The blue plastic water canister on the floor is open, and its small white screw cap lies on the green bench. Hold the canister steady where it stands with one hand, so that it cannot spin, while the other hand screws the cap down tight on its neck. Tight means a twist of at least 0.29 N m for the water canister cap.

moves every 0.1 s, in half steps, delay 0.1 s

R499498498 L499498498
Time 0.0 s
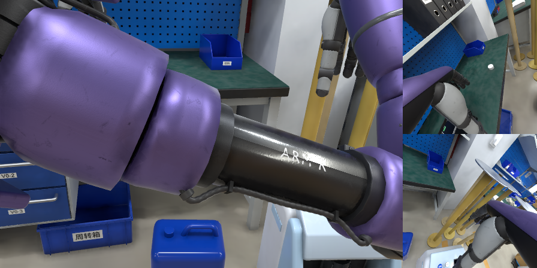C526 R582557453500600500552500585168t526482716i537682718m507683719r478684713l451681680e567561331 L402561551500600500448500415168t526519716i537318718m507317719r478316713l451319680e271534530

L499498498
Li502500500m501500500r500518502l500504502
R497498497 Li503500500m502500500r501572489l503539511
Li504500500m503500500r503602448l510593492
Lm503500500r504585407l513604443
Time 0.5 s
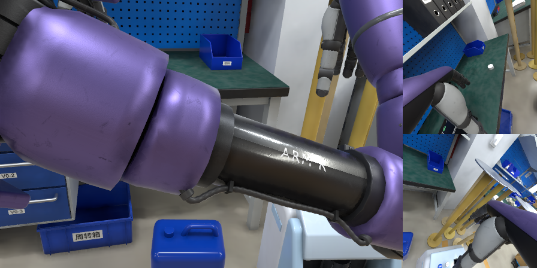C526 R582557453500600500552500585168t526482716i537682718m507683719r478684713l451681680e567561331 L402561551500600500448500415168t526519716i540318718m509317719r478393697l455369690e271534530

Lr503537421l508564421
Lr501506460l502516440
Ll500499478
Lr501500497l501498493
Ll501499495
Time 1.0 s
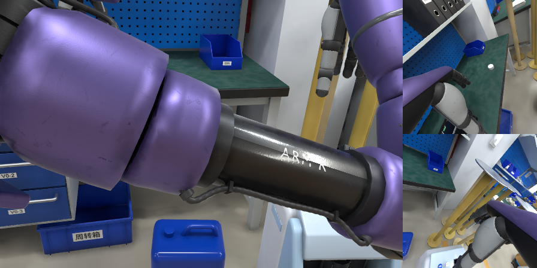C526 R582557453500600500552500585168t526482716i537682718m507683719r478684713l451681680e567561331 L402561551500600500448500415168t526519716i541318718m511317719r482430617l462433609e271534530

Ri501500500m501500500r500482502l500496502 Ll501500497
Ri503500500m502500500r501428488l503461511 Ll501500498
Ri504500500m503500500r503398448l510407492
Rm503500500r504416408l513396443
Rr503463421l509436421
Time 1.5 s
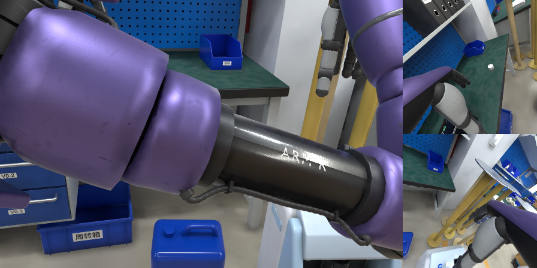C526 R582557452500600499552500585168t526481716i541682718m510683719r481576657l460583668e567561331 L402561551500600500448500415168t526519716i541318718m511317719r483430616l463432605e271534530

Rr501494460l502484440
Rl500501478
Rt500501500i501498501m500499500r501500497l501502491 Lt500499500i500502501m500501500
R498502501501502502500t500509502i501488501m500491500 L504500501500502500500t500491502i500512501m500509500
R494510506499504504500t500514502i500486501m500488500e500496515 L513504506500506500500t500486502i500514501m500512500
